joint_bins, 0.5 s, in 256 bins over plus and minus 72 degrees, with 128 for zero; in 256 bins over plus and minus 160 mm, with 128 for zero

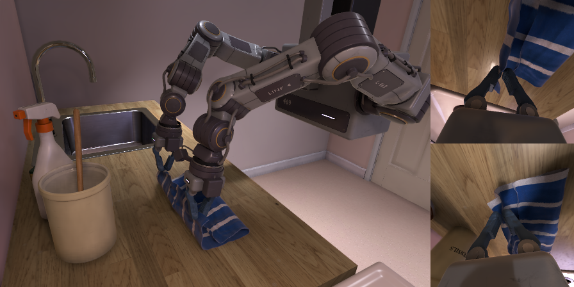R joints 113 10 52 82 57 -18 73, 470 -113 75, 16 -1 -99, -99 1 -16, 2. L joints 118 6 43 84 46 -22 -101, 470 109 72, 17 1 -99, -99 0 -17, 1. Torso joints 623. Base. Camera 679 550 440, -44 -80 -39, -88 47 3

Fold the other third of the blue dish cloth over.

125 134 127 173 127 175 159 0 128 130 128 169 128 175 156 0 128 128 128 128
